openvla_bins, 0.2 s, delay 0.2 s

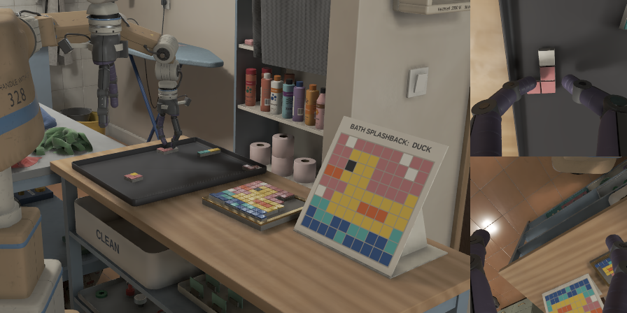R -243 -90 1304, -1 95 31, -3 -31 95, 126, tips 0 -74 146, 0 74 147. L -214 -46 2183, -1 95 31, 67 24 -70, 28, tips 0 23 146, 0 -21 147. Base. Camera 688, 1 -95 -32

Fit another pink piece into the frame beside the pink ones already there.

128 128 128 128 128 128 255 128 128 128 128 128 128 128 129 128 128 128 128 56 128 128 128 128 128 128 128 128 128
